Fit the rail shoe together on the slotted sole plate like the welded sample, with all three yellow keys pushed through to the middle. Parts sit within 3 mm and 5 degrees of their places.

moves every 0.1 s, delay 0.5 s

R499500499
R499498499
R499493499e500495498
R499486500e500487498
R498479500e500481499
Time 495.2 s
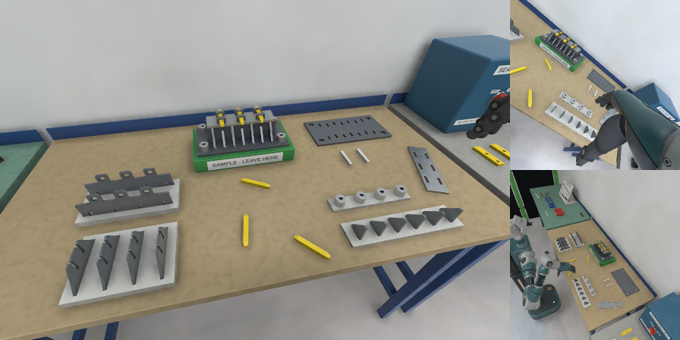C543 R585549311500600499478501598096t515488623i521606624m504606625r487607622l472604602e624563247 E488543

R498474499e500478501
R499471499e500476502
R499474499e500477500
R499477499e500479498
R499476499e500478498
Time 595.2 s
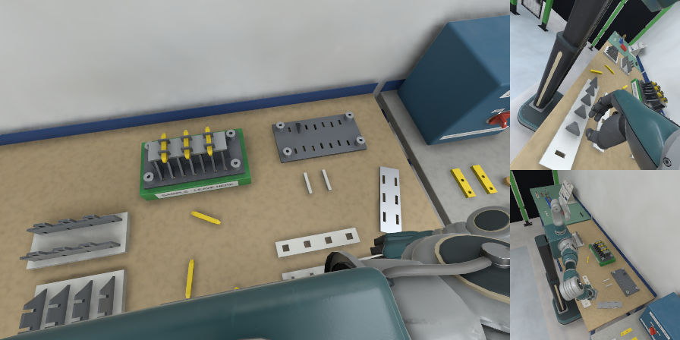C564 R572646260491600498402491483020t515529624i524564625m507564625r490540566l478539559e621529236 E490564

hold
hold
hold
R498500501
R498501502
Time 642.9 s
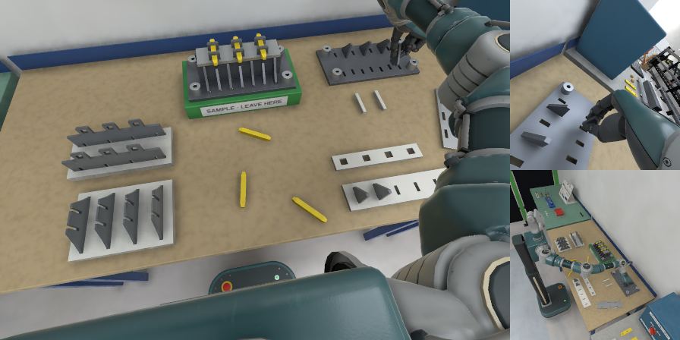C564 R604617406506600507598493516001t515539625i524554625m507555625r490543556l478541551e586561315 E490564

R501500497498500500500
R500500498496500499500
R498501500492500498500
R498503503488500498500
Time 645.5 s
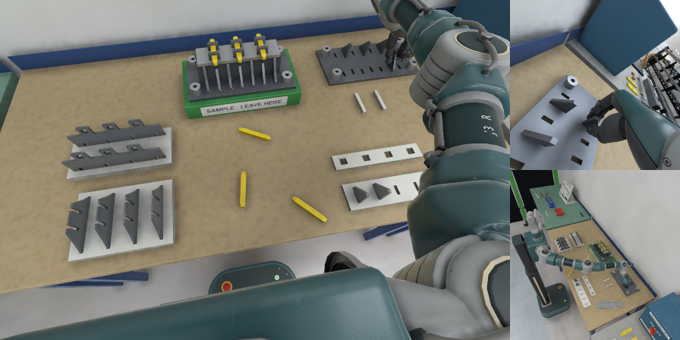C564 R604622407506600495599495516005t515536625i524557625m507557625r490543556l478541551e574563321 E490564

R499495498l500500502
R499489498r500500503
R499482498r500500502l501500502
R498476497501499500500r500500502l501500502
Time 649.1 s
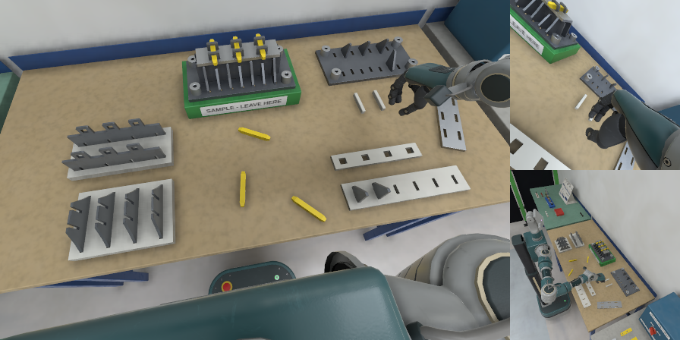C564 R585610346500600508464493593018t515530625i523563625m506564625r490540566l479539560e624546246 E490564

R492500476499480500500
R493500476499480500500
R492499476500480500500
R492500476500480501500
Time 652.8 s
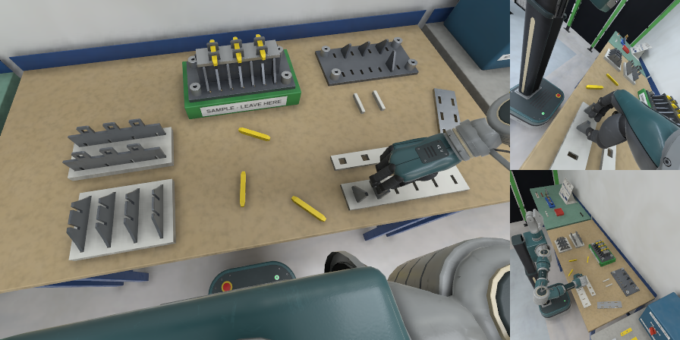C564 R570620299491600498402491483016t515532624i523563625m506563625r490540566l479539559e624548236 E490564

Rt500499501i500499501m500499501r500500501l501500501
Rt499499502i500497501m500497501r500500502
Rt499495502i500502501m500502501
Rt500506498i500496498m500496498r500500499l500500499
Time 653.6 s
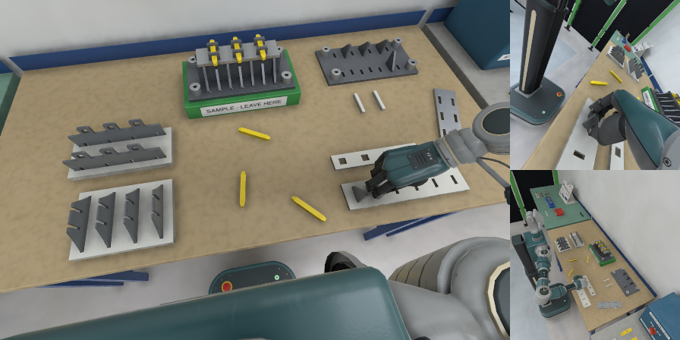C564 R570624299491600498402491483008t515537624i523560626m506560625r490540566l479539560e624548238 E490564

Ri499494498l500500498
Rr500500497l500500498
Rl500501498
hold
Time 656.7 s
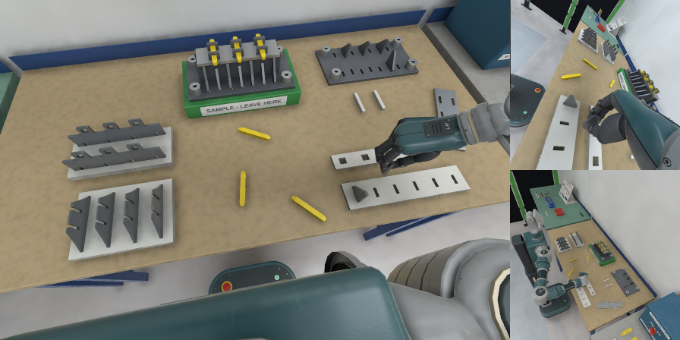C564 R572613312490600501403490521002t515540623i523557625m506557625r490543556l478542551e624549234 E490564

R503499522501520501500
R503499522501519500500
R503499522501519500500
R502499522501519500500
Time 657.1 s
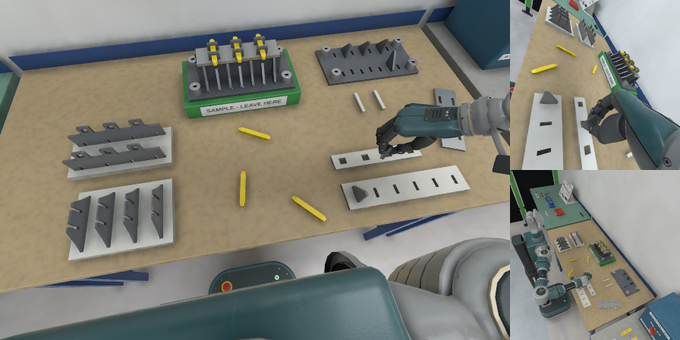C564 R574613321491599505412490547002t515540623i523557625m506557625r490543556l478542551e624548236 E490564

R502499522501520500500
R502499522501520500500
R502499522502520500500
R502499521501519500500
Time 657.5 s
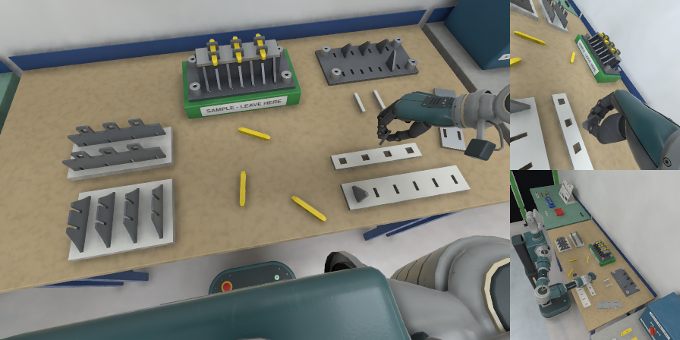C564 R575613331492599507428490569002t515540623i523557625m506557625r490543556l478542551e624546239 E490564

R502499521501519500500
R502499522501520500500
R502499522501520500500
R502500522501520500500
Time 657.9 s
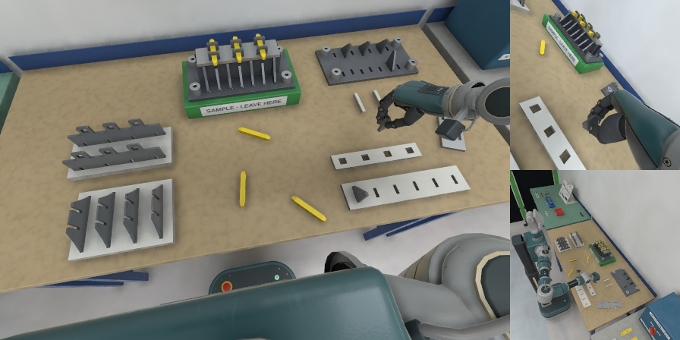C564 R577613340495599509450489586002t515540623i523557625m506557625r490543556l478542551e624545244 E490564

R503500522501520500500
R502499522501520500500
R502499522501520500500
R502499522501520500500
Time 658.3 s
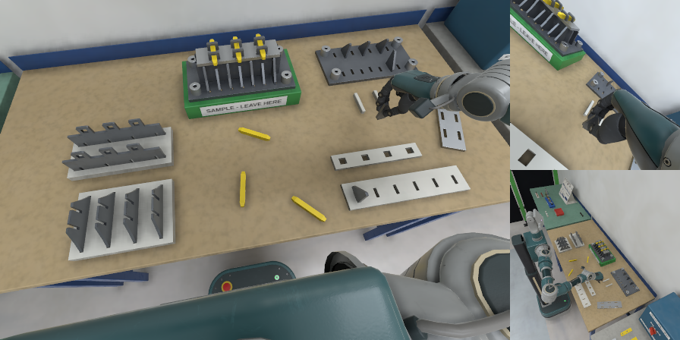C564 R579613350498599512475488596002t515540623i523557625m506557625r490543556l478542551e624547252 E490564

R503499521501520500500
R503499522501520499500
R503500522500520499500
R502500522500520500500
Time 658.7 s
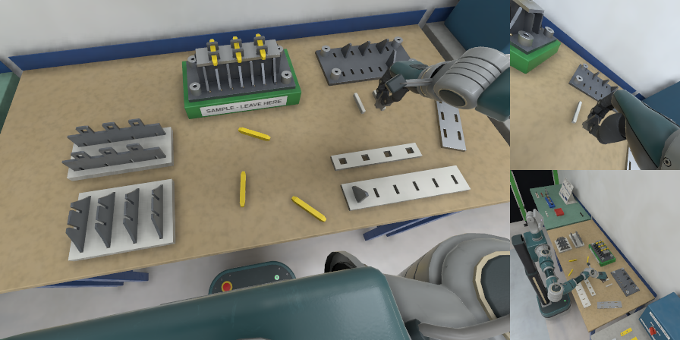C564 R580613358500599513499487599002t515540623i523557625m506557625r490543556l478542551e623549259 E490564

R503500522500520500500e487504532
R503499522501520499500e485504532
R503499522501520499500e483503533
R502500521500520499500
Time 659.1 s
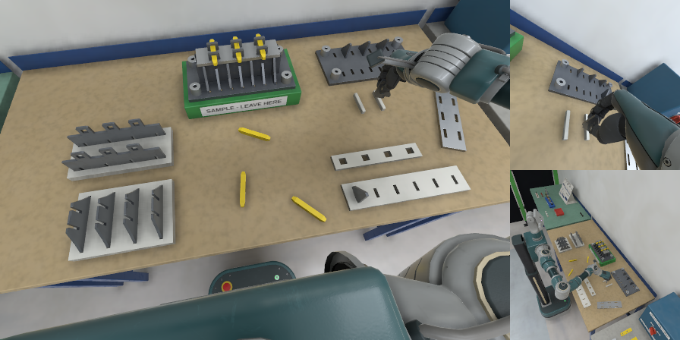C564 R582613368505599513530486594002t515540623i523557625m506557625r490543556l478542551e619553274 E490564

R503500522500519499500
R503500522500519499500
R503500522501520499500t500512496i499493498m500493497
R503499522501520499500
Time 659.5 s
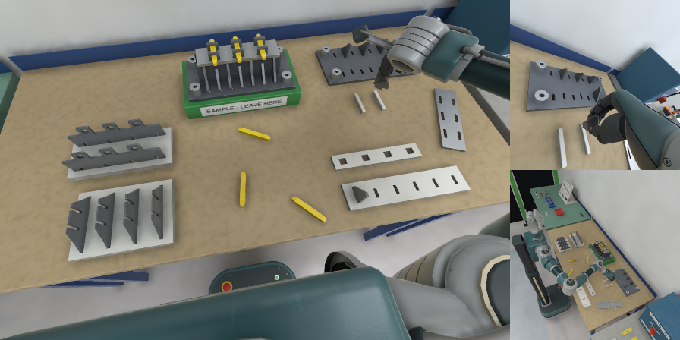C564 R584613378509599512555486582002t515540623i523557625m506557625r490543556l478542551e613555286 E490564

R503500522500520499500
R503500521500519500500
R502500521500519499500
R503501520500518499500
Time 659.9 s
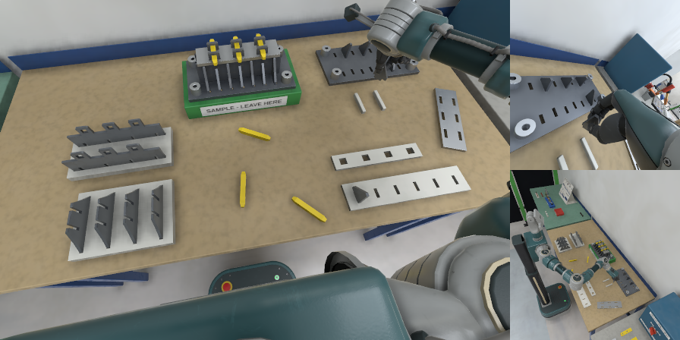C564 R585613386512599509573485567002t515540623i523557625m506557625r490543556l478542551e607556296 E490564

R502503518500516499500
R502504514501514499500
R501505508501510499500
R501506504500506499500
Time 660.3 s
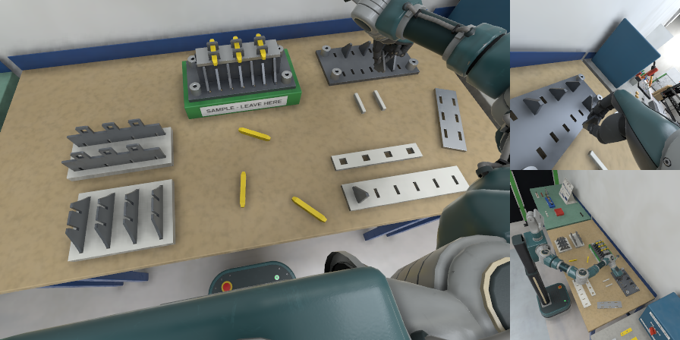C564 R587613396514599505590485541002t515540624i523556625m506556624r490543556l478542551e593559310 E490564

R500504501t501514495i499495498
hold
hold
R499499498
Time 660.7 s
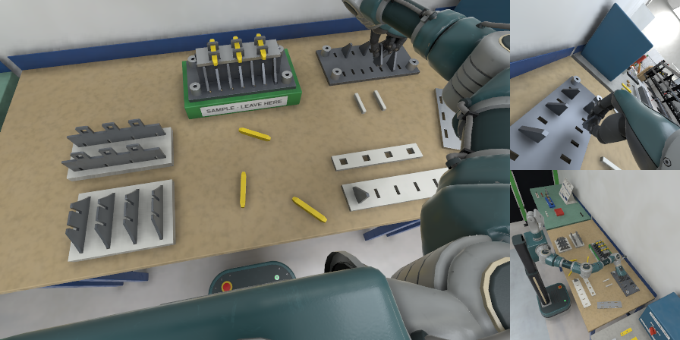C564 R588614403516599502596484522002t515540624i523556625m506556624r490543556l478542551e583561317 E490564

hold
hold
hold
hold
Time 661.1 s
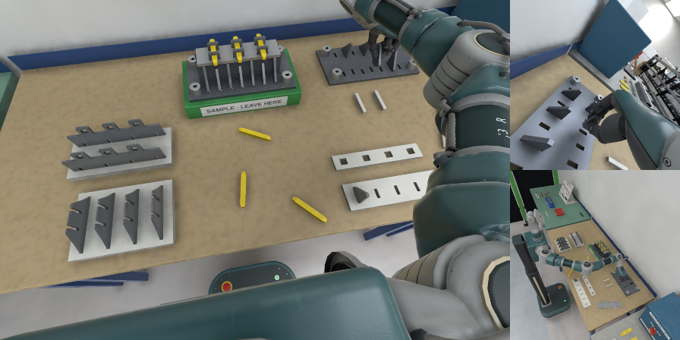C564 R589616405516599501597484517001t515540624i523556625m506556624r490543556l478542551e579562319 E490564

R500498498
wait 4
R498501499497501500500
R497504500493501500500
R496506501490501500500
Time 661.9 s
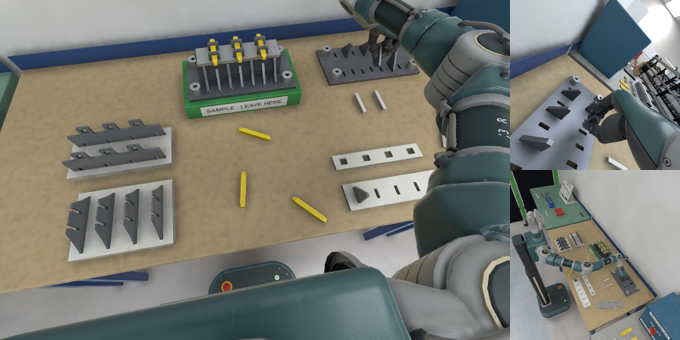C564 R589616405517599501597483517001t515540624i523556625m506556625r490543556l478542551e579562319 E490564

R497506500490501500500
R498505499491501500500
R499504498494501499500
R499503498497500499500
R500502498
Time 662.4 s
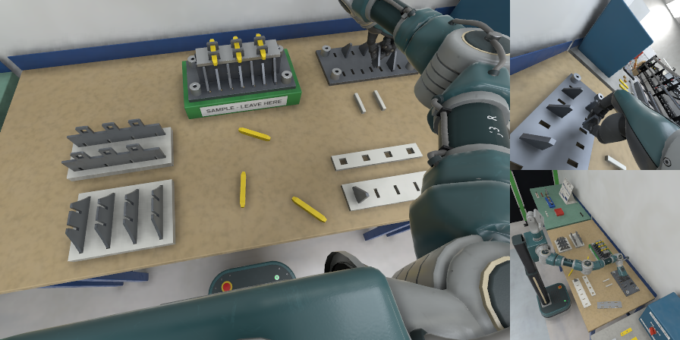C564 R588617405516599495597485517001t515540624i523556625m506556625r490543556l478542551e576562320 E490564

R501501499500500500500
R500501499503500500500
R498500498506500501500
R500500495511500502500e534499489
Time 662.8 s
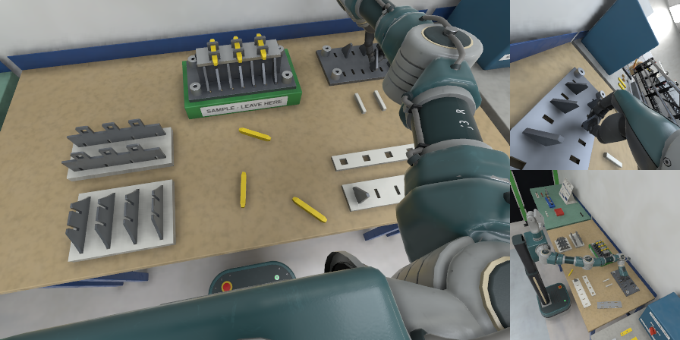C564 R588620405517597484598486517001t515540624i523556625m506556625r490543556l478542551e563564325 E490564

R501499493515500502500e541496485
R500501492513500502500e533498486
R499502494508500502500e517504492
R498504497e504505497
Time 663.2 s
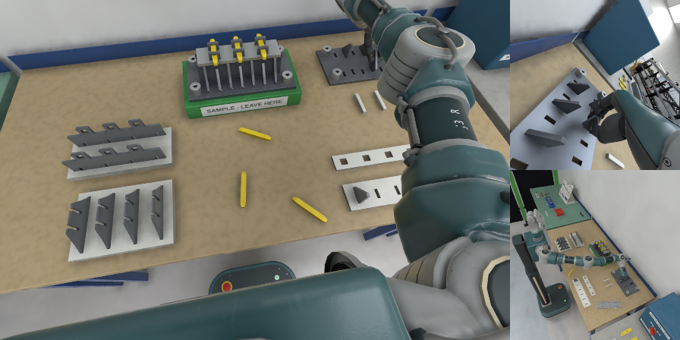C564 R588621406516598487598486517001t515540624i523556625m506556624r490543556l478542551e566564324 E490564

hold
hold
hold
R499499499500500500500
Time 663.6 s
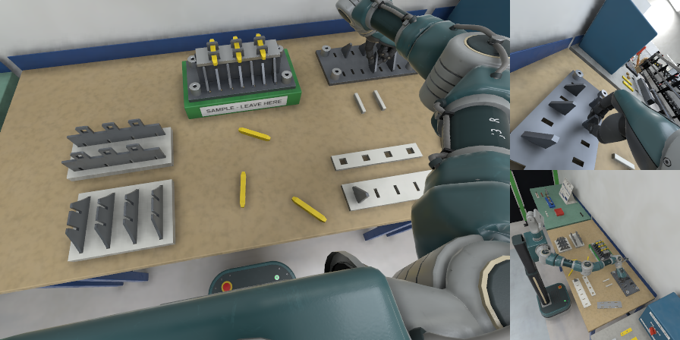C564 R588622404514599503598486515001t515540624i523556625m506556625r490543556l478542551e579563319 E490564

hold
hold
Rt502513495i499494498m499494497
R499499498
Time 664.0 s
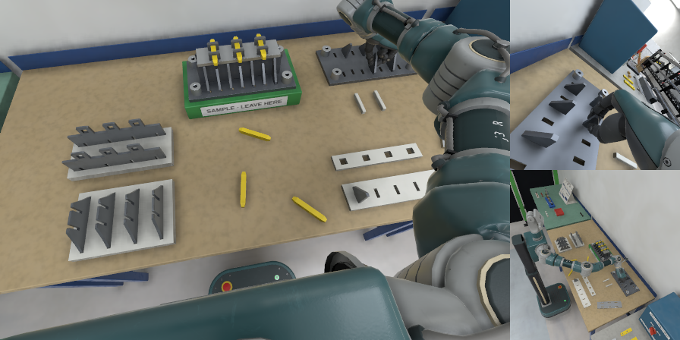C564 R589622404513599504598486515001t515540624i523556625m506556625r490543556l478542551e579564319 E490564

hold
hold
hold
hold
Rt501507498i499496499m500497499
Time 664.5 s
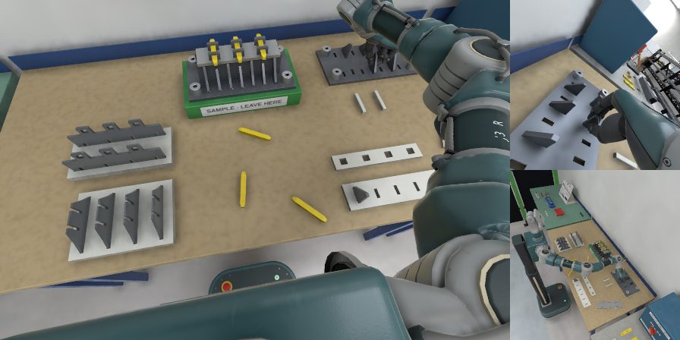C564 R588622404513599504598486515001t515540624i523556625m506556625r490543556l478542551e579564318 E490564

Rt500501500i500499500m500499500
Rt500499500i500501500m500501500
Rt500499500i500502500m500502500
Rt500498500i500502500m500502500
Rt500498500i500503500m500503500
Rt500496500i500503500m500503500
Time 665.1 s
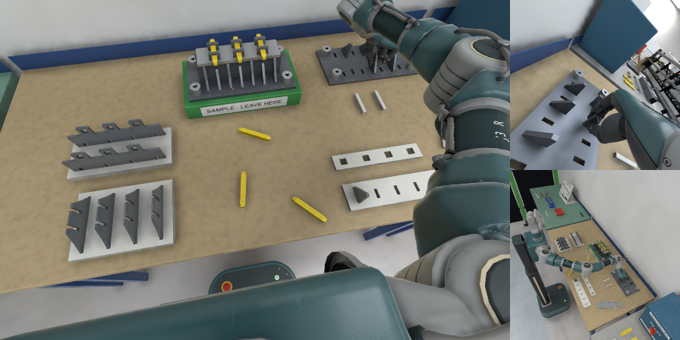C564 R588622404513599504598486515003t515539624i523557625m506557625r490543556l478542551e580564318 E490564

Rt500495500m500502500r500499502l500499501
Rm500501500r500498506l501498505
Rt500497500m500501500r500499504l500499503
R499497499r500497504l501499505
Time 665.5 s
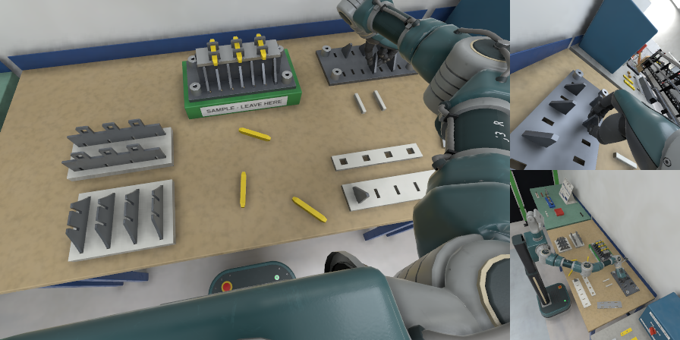C564 R588622404513599504598486515007t515537624i523559625m506559625r490543556l478542551e579564318 E490564

R499492499i500501500r500498504l501499504
R499485498
R499477498l500499502
R498474495500496500500r500500502l500500501
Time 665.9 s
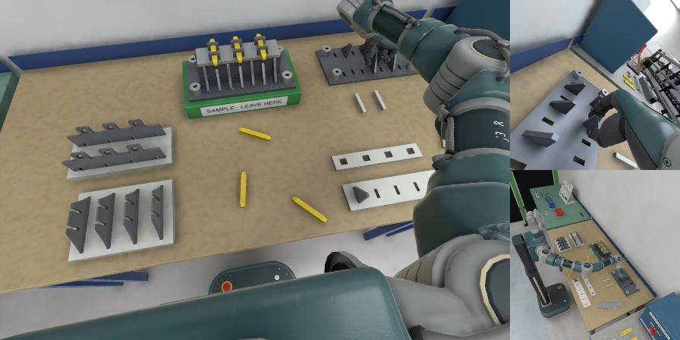C564 R588622404513599504598486515014t515532624i523562625m506562625r490541560l478540555e579564318 E490564

R496476489500491500500l500500501
R495481482500486500500r500501501
R494486477500482500500r500501501
R493490476500480500500
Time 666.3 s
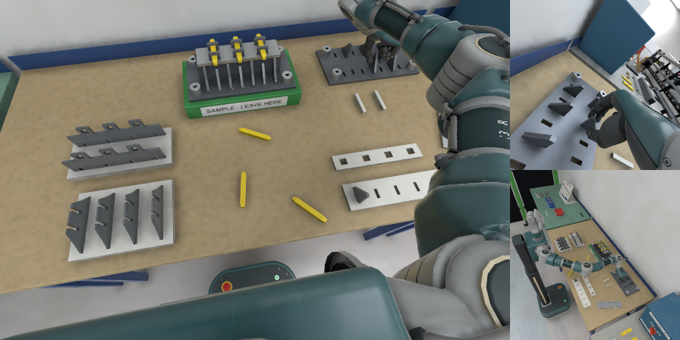C564 R588617404513599504598486515016t515532624i523562625m506562625r490539564l479539558e581562318 E490564

R492492475500480501500
R492492476499480501500
R493492475499480500500e526493472
R493493476500480500500e524492472
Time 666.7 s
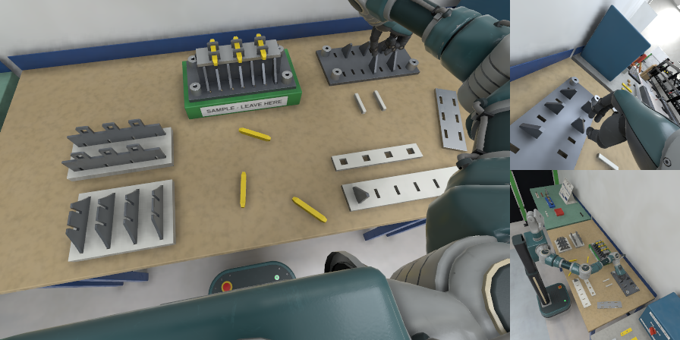C564 R587610398513599506594486532016t515532624i523562625m506562625r490540566l478539559e592558311 E490564

R493493475500481501500
R493493476500481501500
R493492476500480500500
R493493475500480500500
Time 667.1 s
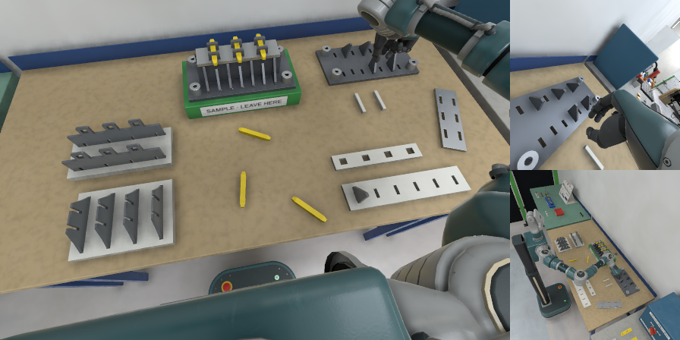C564 R584607389510599508581487557016t515532624i523562625m506562625r490540566l479539559e604556300 E490564

R493493475499480500500
R493493476499480500500
R493494476500480500500
R493495476500481500500
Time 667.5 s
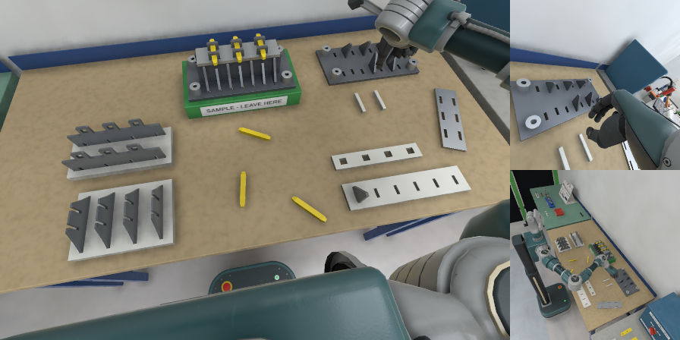C564 R581605379507599511563487577016t515532624i523562625m506562625r490540566l479539559e613554288 E490564

R493495475500481500500
R493495476499480500500
R494496476499480501500
R494497476500480501500
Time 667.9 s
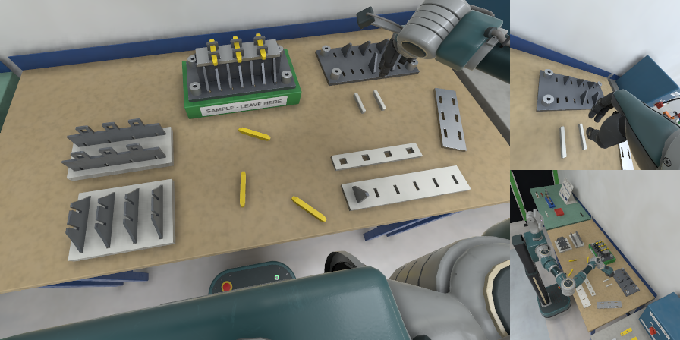C564 R578603370504599512539488591016t515532624i523562625m506562625r490540566l479539559e619552276 E490564

R493498475500481500500
R493498475500480500500
R493498476499480500500
R494499476499480500500
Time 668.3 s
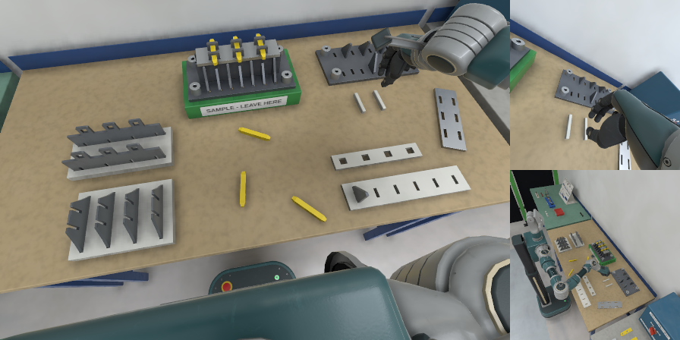C564 R576601360501599511512489599016t515532624i523562625m506562625r490540566l479539559e622550264 E490564

R493500476500481500500e501499478
R493501476500481500500t500499500m500501500
R493500476500480500500
R493501476499480499500
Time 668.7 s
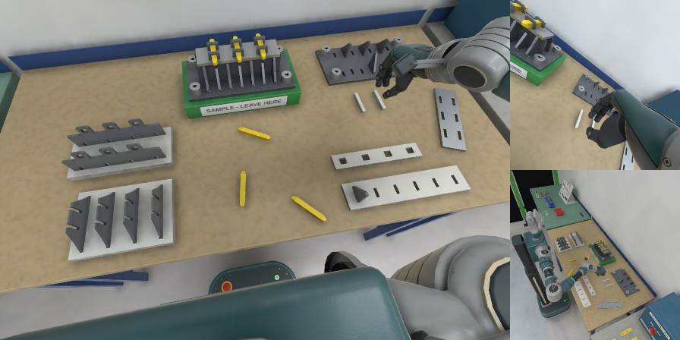C564 R573601352498599511488489599016t515532624i523562625m506562625r490540566l479539559e624549255 E490564

R493502477500480499500
R493503477499480499500
R493504476499480500500
R493504476499480500500
